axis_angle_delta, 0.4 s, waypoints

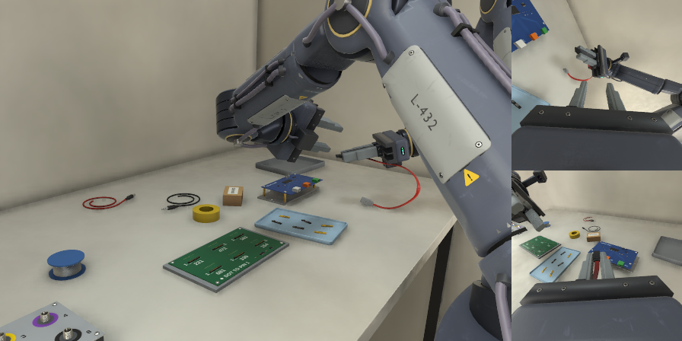R 411 -439 911, 87 43 -26, 44 -90 0, 13. L 414 -300 977, -42 -87 -25, -45 -4 89, 36. Base. Camera 181 470 1131, 43 -86 -27, -89 -46 3

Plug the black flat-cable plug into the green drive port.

right position: 1.2 -1.0 -2.7; rotation: 0.00 0.02 -1.00 17.2; gripper: 0.0
left position: -0.2 2.3 0.6; rotation: 0.13 -0.99 0.00 13.4; gripper: 4.1
